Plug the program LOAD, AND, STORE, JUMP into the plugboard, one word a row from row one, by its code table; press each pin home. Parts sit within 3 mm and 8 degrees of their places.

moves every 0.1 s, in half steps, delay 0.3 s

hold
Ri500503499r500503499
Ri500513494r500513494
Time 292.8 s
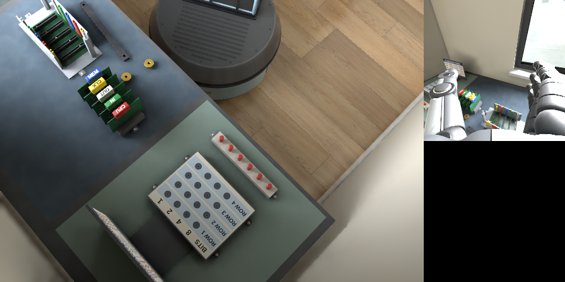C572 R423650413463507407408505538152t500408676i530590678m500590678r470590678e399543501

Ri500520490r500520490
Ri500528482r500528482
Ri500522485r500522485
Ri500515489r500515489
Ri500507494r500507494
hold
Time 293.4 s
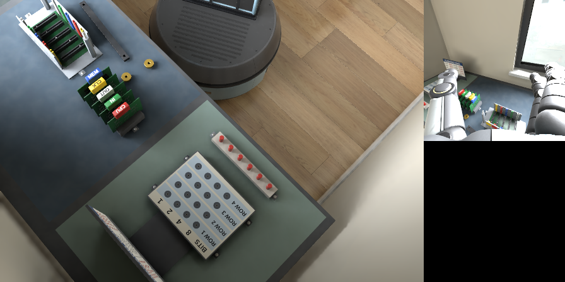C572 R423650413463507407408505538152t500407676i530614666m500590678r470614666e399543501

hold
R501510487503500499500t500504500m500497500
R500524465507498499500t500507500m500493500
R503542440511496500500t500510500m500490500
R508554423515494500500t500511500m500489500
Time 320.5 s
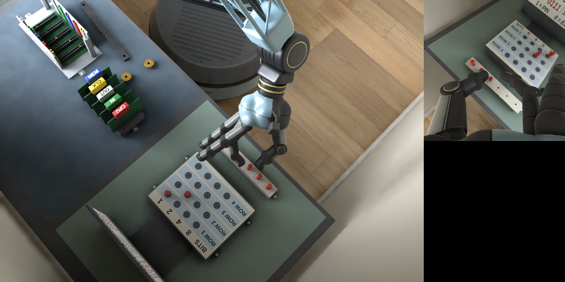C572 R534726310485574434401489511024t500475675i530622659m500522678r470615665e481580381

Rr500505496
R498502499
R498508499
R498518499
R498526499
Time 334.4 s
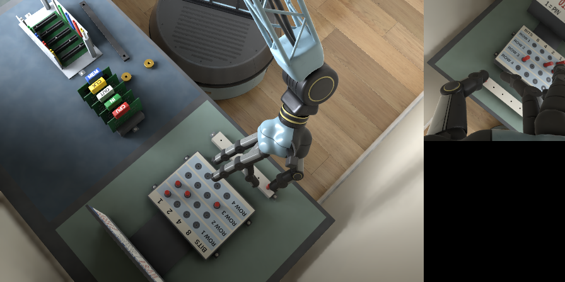C572 R543724297482580443402490517023t500476676i530621660m500523678r470622659e496576378

Rr500503497
Rr500503497
R500502500r500505496
R500508500r500503497
R502518501
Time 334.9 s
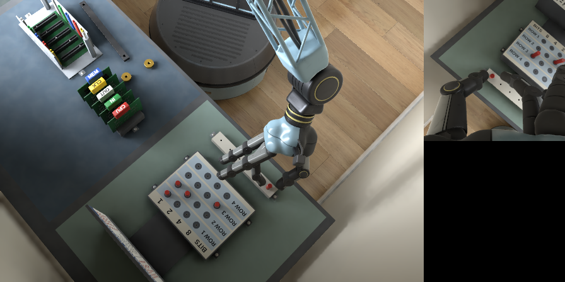C572 R546728298482580443402489516024t500476676i530625657m500523678r470621660e498581377

R503526499r500505496
R503530499t500501500m500498500r500504496
R500524500t500504500m500495500
R499516502r500503497
Rt500504500m500495500
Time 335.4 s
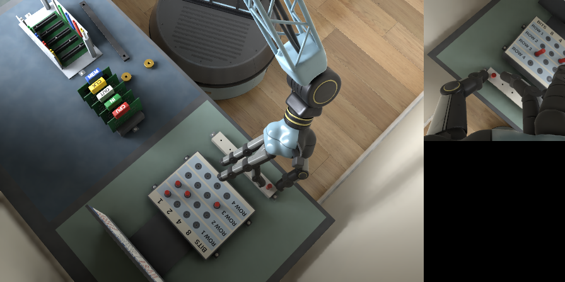C572 R546732298483580443402490515024t500476676i530624657m500523678r470621660e499584377

Rt500504500m500495500
Rt500504500m500495500
Rt500504500m500495500
Rt500504500m500495500
Rt500503499m500494498r500503497
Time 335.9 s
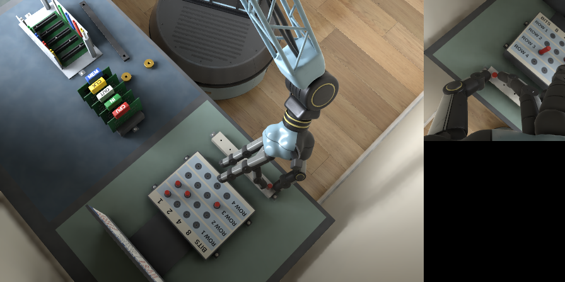C572 R546735298483580443402490515012t500480676i530624657m500516678r470621660e500587377

R500498500t500509496i500497503m500484492r500500499
R500482500t500516492i500493506m500474486r500497503
R496464498t500518492i500491507m500473486r500494505
R480446496t500518492i500492506m500473486r500494505
R458442490i500492506r500493505
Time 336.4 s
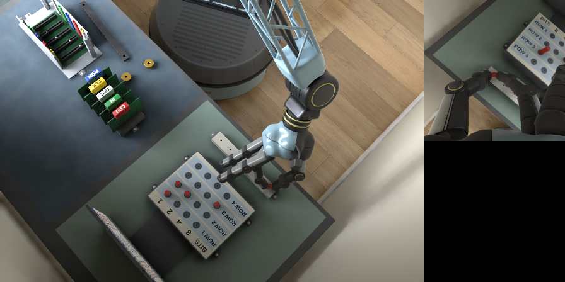C572 R546734298483580443402490515006t500483675i530622660m500512677r470617663e500586377

R429456482i500492505r500494504
R408478477502498501500i500492505r500496503
R403496477i500492505r500495503
R413502479i500492505
R440514487i500492505r500498501
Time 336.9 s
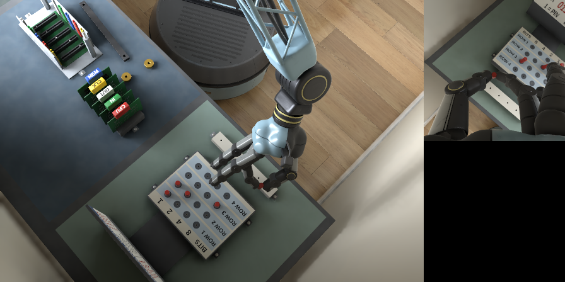C572 R536723295482580443402489515005t500484675i530610668m500512677r470609669e494576378

R466524492i500494503r500498501
R488520497r500497502
hold
Ri500497501r500497501
Ri500497501r500499500
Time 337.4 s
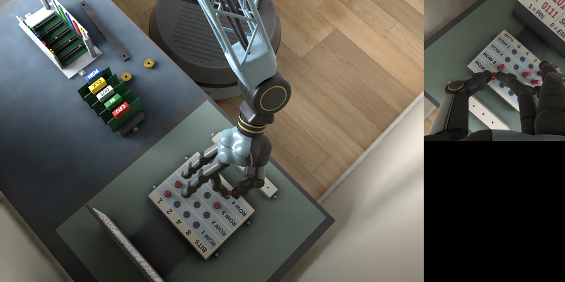C572 R520726292483581444402489514005t500484675i530599675m500512677r470605672e484576380

R500500500
R499506502i500498501r500497501
R497510503
R497516503r500496502e491522500
R499516502r500495502e490518502
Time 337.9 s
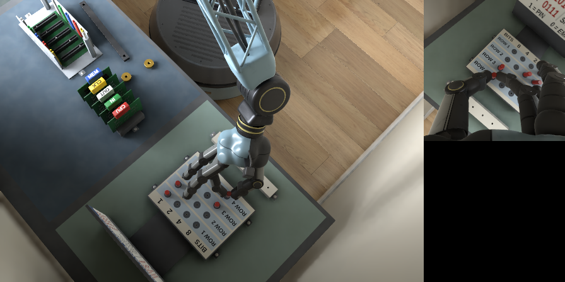C572 R520726291483581443402489514005t500484675i530595676m500512677r470602673e484577380

R499512502e498514499
hold
hold
hold
R499512502t500521490i500501499m500468482r500501500
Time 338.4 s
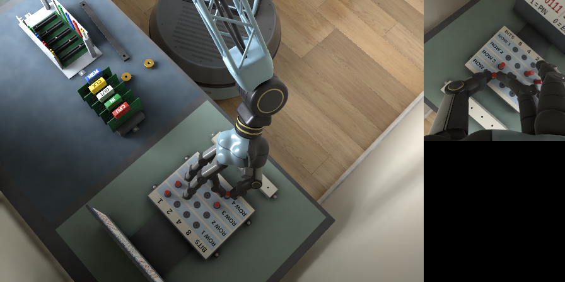C572 R519729292483580443402489514005t500484675i530594677m500512677r470595676e483580380

R499518502500500500500t500531483i500502499m500454469r500502499
R499524502t500532482i500501499m500452467r500501500
R497524501
R498526504i500499500m500452466r500499500
R498528504
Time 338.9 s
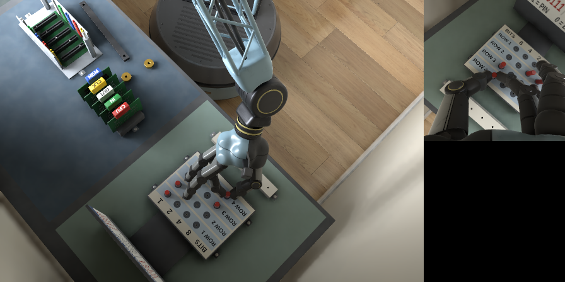C572 R520730292483580443402489515004t500485674i530595676m500512677r470596676e483581380

R499520502
R497508501
R497502501
R497496501
R497496501
